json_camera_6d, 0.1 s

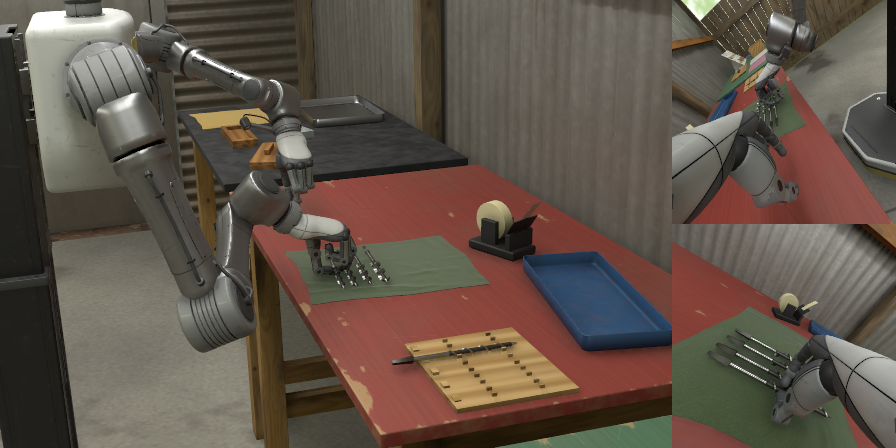R 2 93 1908, 23 87 43, 96 -26 3, 1, tips 17 38 123, 19 61 123, 7 49 68, -11 47 60. L -95 -53 2150, 4 95 30, -36 -27 89, 26, tips 14 -22 134, 17 -80 135, 7 -47 80, -10 -43 72. Base. Camera 680, -4 -95 -31
{"right": {"position": [0.002, 0.093, 1.908], "rotation": [-0.141, -0.407, 0.903, 0.964, -0.265, 0.031], "gripper": 0.001, "thumb": [0.017, 0.038, 0.123], "index": [0.019, 0.061, 0.123], "middle": [0.007, 0.049, 0.068], "ring": [-0.011, 0.047, 0.060]}, "left": {"position": [-0.095, -0.053, 2.150], "rotation": [-0.934, 0.143, -0.328, -0.356, -0.272, 0.894], "gripper": 0.026, "thumb": [0.014, -0.022, 0.134], "index": [0.017, -0.080, 0.135], "middle": [0.007, -0.047, 0.080], "ring": [-0.010, -0.043, 0.072]}, "base": [0.000, 0.000, 0.000]}

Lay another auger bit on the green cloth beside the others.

{"right": {"position": [-0.001, 0.087, 1.906], "rotation": [-0.141, -0.406, 0.903, 0.964, -0.264, 0.032], "gripper": 0.003, "thumb": [0.017, 0.036, 0.123], "index": [0.019, 0.062, 0.123], "middle": [0.007, 0.049, 0.068], "ring": [-0.011, 0.047, 0.060]}, "left": {"position": [-0.095, -0.053, 2.150], "rotation": [-0.934, 0.143, -0.328, -0.356, -0.272, 0.894], "gripper": 0.026, "thumb": [0.014, -0.022, 0.134], "index": [0.017, -0.080, 0.135], "middle": [0.006, -0.048, 0.080], "ring": [-0.010, -0.043, 0.072]}, "base": [0.000, 0.000, 0.000]}
